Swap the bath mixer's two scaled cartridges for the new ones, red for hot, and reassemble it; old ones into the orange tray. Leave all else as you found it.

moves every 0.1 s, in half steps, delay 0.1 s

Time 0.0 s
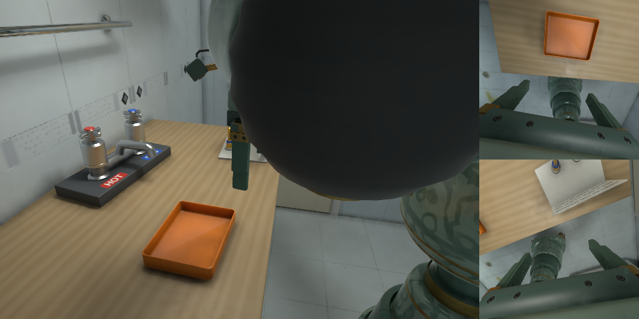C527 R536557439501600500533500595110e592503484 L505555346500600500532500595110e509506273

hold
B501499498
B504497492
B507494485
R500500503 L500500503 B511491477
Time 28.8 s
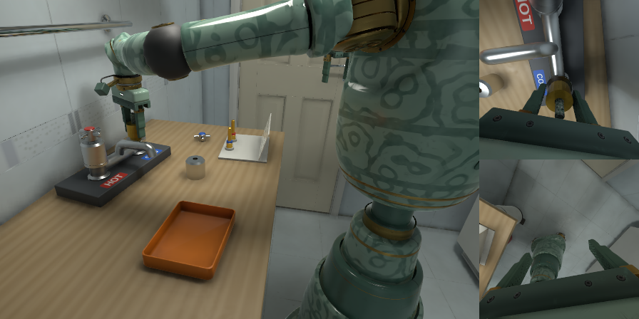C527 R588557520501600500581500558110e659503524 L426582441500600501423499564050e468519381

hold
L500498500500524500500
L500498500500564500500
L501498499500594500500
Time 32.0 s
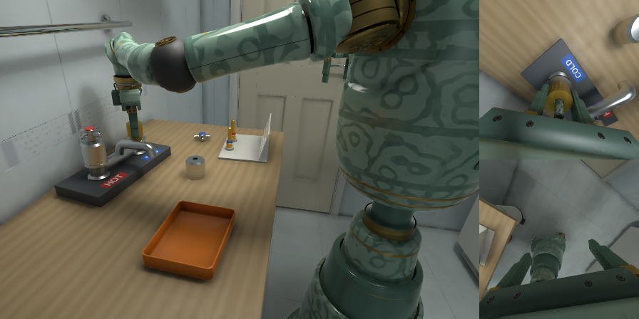C527 R588557520501600500581500558110e659503524 L427582441501600501551500414040e470524382

L501498499500388500500
L501498499500388500500
L501498499500388500500
L501498499500388500500
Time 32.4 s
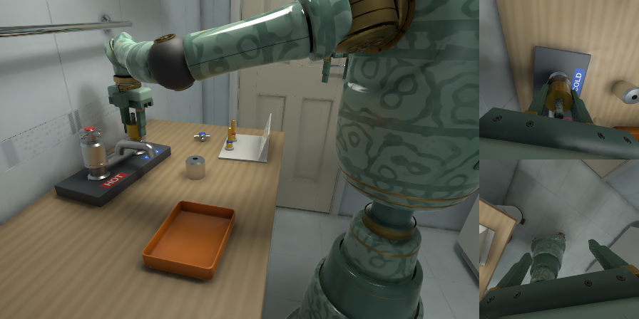C527 R588557520501600499581500558110e659503524 L426582441501600501598500479040e470523381

L501498499500388500500
L501498499500388500500
L501498499499388501500
L501498499499388501500e496486499
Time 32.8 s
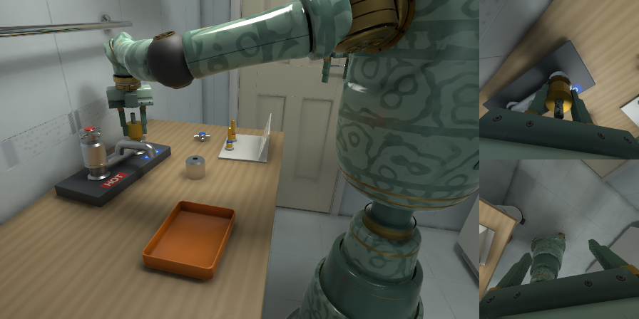C527 R588557520501600499581500558110e659503524 L426581441500600501588499548040e469522381

L501498499500388500500
L501498499500388500500
L503498500499388499500
L503498500499388499500
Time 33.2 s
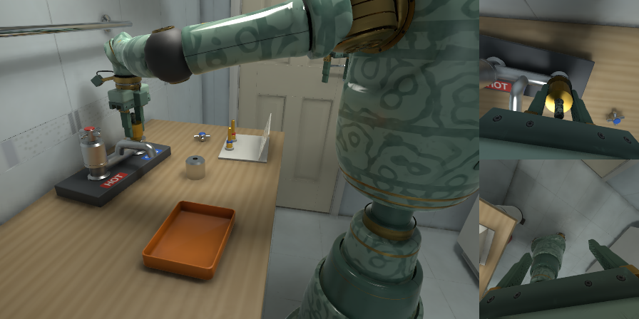C527 R588557520501600499581500558110e659503524 L426581441500600501525499597040e469520381

L503498500500388500500
L503498500499388499500
L503498500499388499500
L503498500499412499500
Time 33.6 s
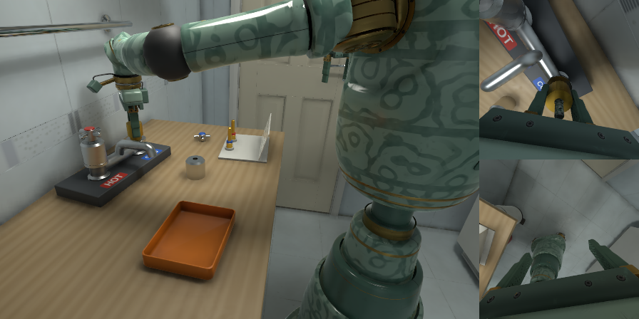C527 R588557520501600500581500558110e659503524 L426581440500600501438499578040e468519381

L503498500499454499500
hold
hold
hold
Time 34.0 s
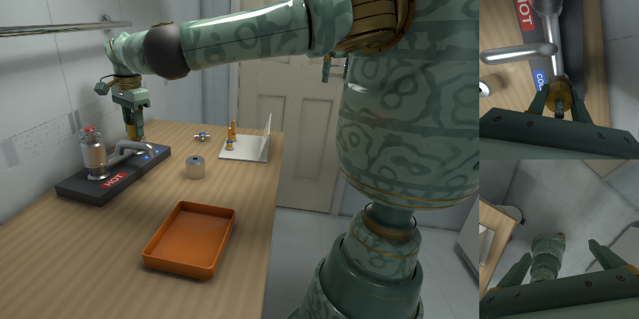C527 R588557520501600500581500558110e659503524 L426581440500600501423499564040e468519381

L503498500499502499510
hold
hold
L501500499500500500500
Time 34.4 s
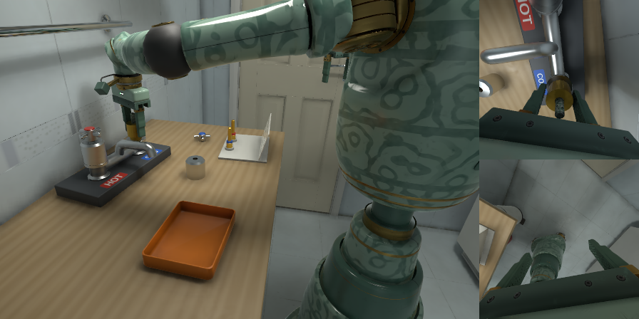C527 R588557520501600499581500558110e660503524 L427581441500600501424500565050e468518381

L501500499500522500500
L501498499500564500500
L500498500500594500500
L500500500500604500500
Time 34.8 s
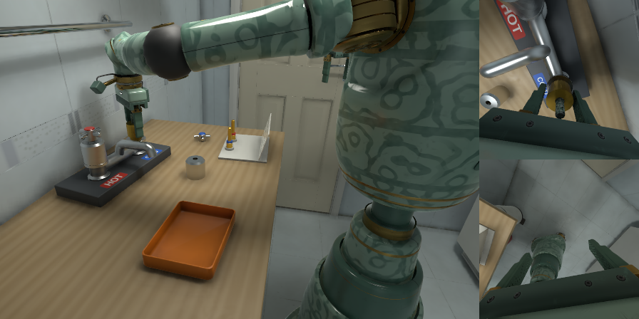C527 R588557520501600500581500558110e659503524 L427581441500600501455499589050e468519381

L500500500500604500500
L500500500500606500500
L500498500500606500500
L501498499500606500500
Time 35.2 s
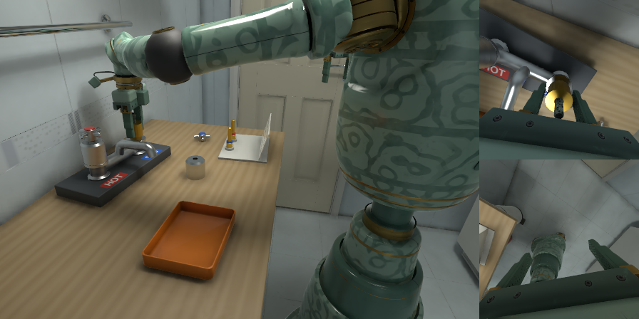C527 R588557520501600500581500558110e659503524 L426581441500600501520499598050e469521381

L501500499500606500500e500500500
L501500499500606500500
L499498499500606500500
L500498500500606500500
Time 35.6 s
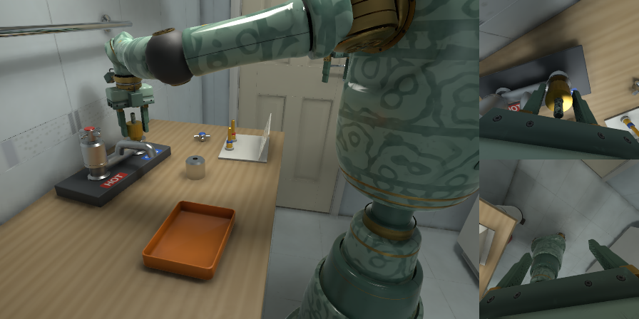C527 R588557520501600500581500558110e659503524 L427581440500600501588499548050e469522381

L500498500500606500500
L501500499500606500500
L501500499500604500500
L500498500500604500500
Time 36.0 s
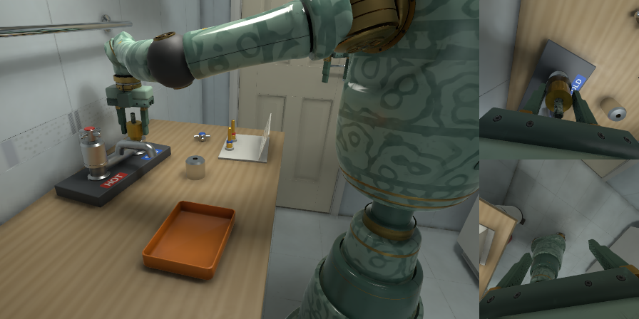C527 R588557520501600499581500558110e659503524 L427581440500600501599500483050e469523381

L500498500500606500500
L501500499500606500500
L501500499500604500500
L500498500500604500500
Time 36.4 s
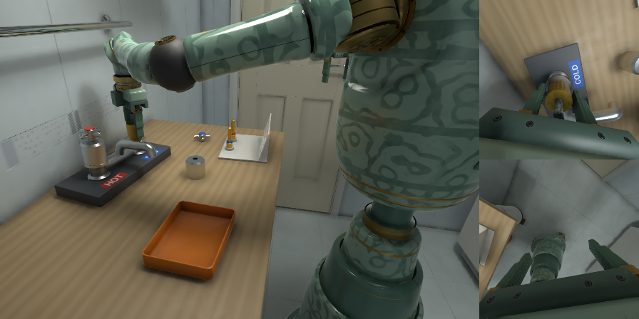C527 R588557520501600500581500558110e659503524 L427581440501600501559500419050e470524381

L500498500500604500500
L500500500500606500500
L501500499500586500460
L501498499501552501460
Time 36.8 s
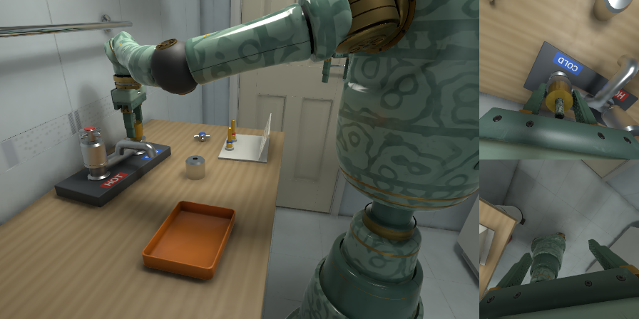C527 R588557520501600500581500558110e659503524 L427581441501600500487500401050e470526382

L500498500501512501460
L500498500500472500490
L500498500500438500490
L500498500500410500490e496488496
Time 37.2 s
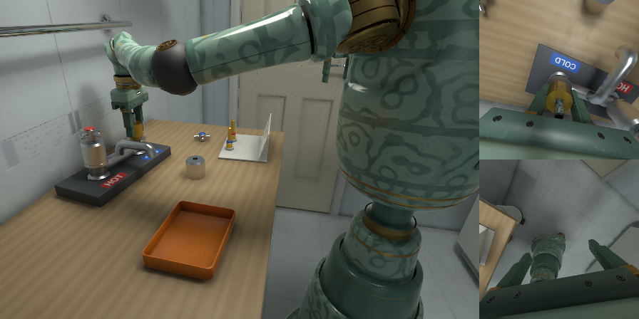C527 R588557520501600500581500558110e659503524 L427581440501600501488501401040e470526382

L500498500500394500500
L500498500500388500500
L500498500500388500500
L501498499500386500500
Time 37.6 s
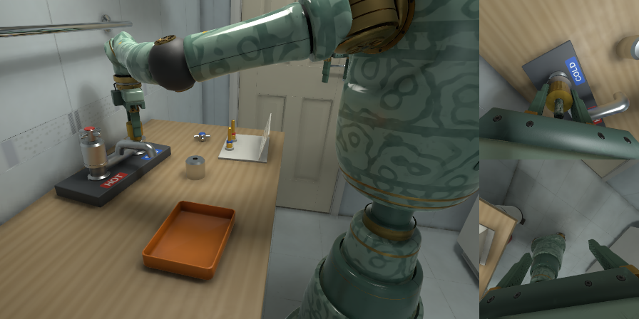C527 R588557520501600500581500558110e659503524 L427581441501600501560500420040e470524382

L501498499500388500500
L501498499499388501500
L501498499499388501500
L501498499500386500500
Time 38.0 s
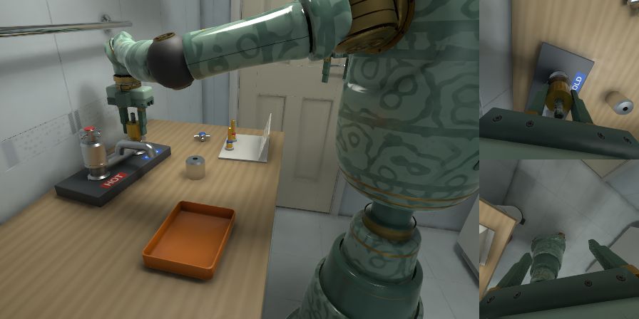C527 R588557520501600500581500558110e659503524 L426581441501600501599500489040e469523381

L501498499500388500500
L501498499499388501500
L501498499500388500500
L501498499500388500500
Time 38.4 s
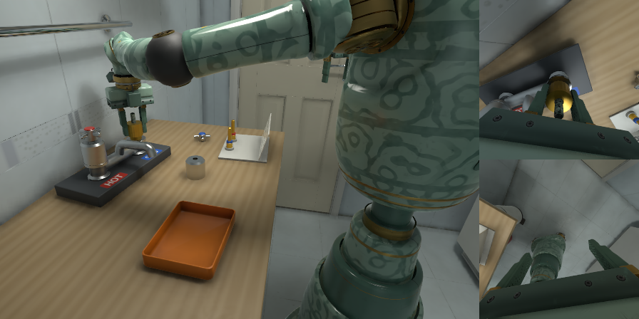C527 R588557520501600500581500558110e659503524 L426581441500600501576499565040e469522381

L503498497499388499500
L504498498499388499500e497486500
L504498498499388499500
L503498500499388499500
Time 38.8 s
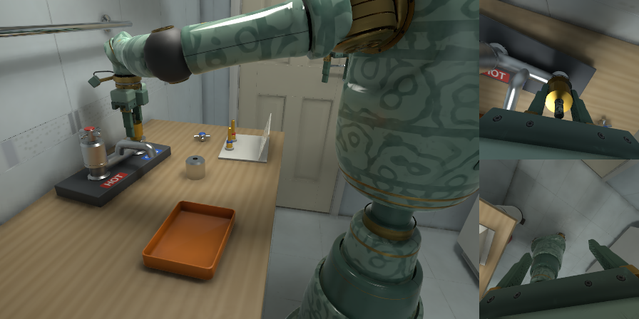C527 R588557520501600500581500558110e659503524 L426581440500600501494499600040e468519381

L503498500499388499500
L503498500499386499500
L503498500499412499500
L503498500499458499500
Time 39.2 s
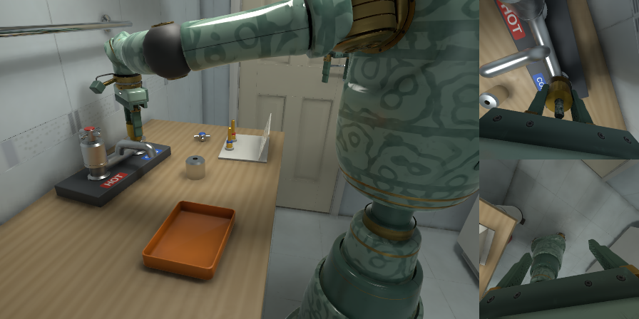C527 R588557520501600500581500558110e659503524 L426581440500600501431499572040e468518381

L503498500499488499500
hold
hold
L503498500499500499510
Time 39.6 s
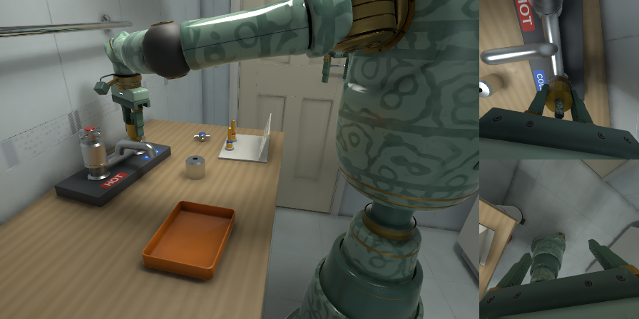C527 R588557520501600500581500558110e659503524 L426581440500600501423499564040e468518381

hold
hold
L501500499500502500500
L501500499500524500500
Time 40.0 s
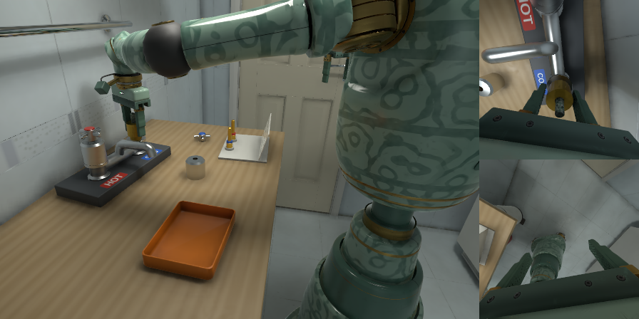C527 R588557520501600499581500558110e660503524 L427581441500600501424500565050e468518381

L501500499500564500500
L500498500500594500500
L500498500500604500500
L500498500500606500500
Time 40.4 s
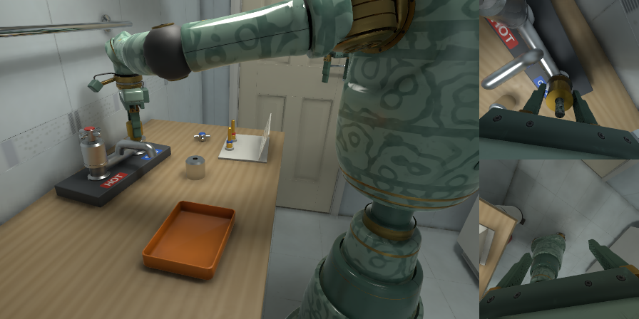C527 R588557520501600500581500558110e659503524 L427581441500600501463499593050e468519381

L501500499500606500500
L501500499500606500500
L500500500500606500500
L500500500500606500500
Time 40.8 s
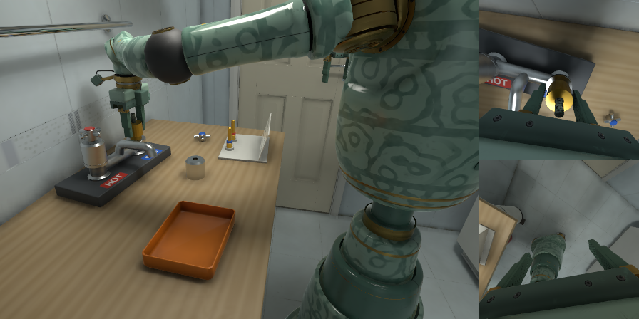C527 R588557520501600500581500558110e659503524 L427581440500600501538499592050e469521381

L500498500500606500500
L500498500500604500500
L501500499500606500500
L501500499500606500500e500500500
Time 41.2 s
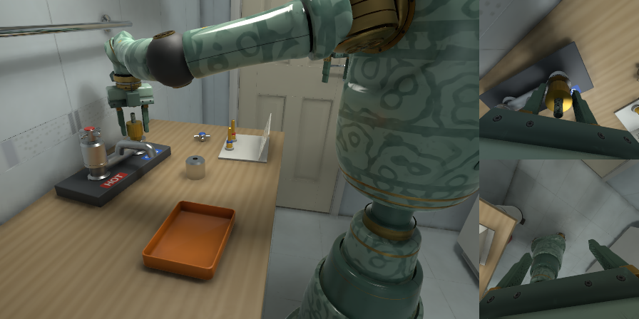C527 R588557520501600500581500558110e659503524 L426581441500600501592499540050e469522381

L501498499500606500500
L499498499500606500500
L500500500500604500500
L500498500500604500500
